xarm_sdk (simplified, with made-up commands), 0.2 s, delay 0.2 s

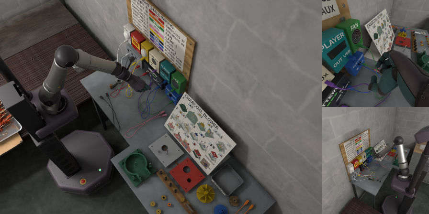R 568 -195 223, 57 3 -82, 7 -100 2, 13, tips 17 27 106, 17 67 108, 7 43 74, -10 41 66, -21 40 59. Base. Camera 27 -1000 1634, 32 39 -87, 79 -61 1
arm.set_servo_cartesian([567.7, -195.4, 223.3, 178.7, -34.7, 4.8])
arm.set_gripper_position(114)
arm.move_thumb(17.2, 27.1, 106.4)
arm.move_index(17.3, 67.0, 107.5)
arm.move_middle(6.7, 43.1, 74.1)
arm.move_ring(-9.9, 40.6, 65.6)
arm.move_little(-21.1, 39.8, 58.6)
base.move(0.0, 0.0, 0.0)

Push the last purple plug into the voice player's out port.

arm.set_servo_cartesian([539.0, -133.3, 141.3, 176.8, -33.6, 24.4])
arm.set_gripper_position(117)
arm.move_thumb(16.6, 26.6, 106.0)
arm.move_index(17.3, 67.5, 107.2)
arm.move_middle(6.7, 43.2, 74.3)
arm.move_ring(-9.9, 39.8, 65.7)
arm.move_little(-21.3, 38.8, 59.4)
base.move(0.1, 0.0, 0.0)
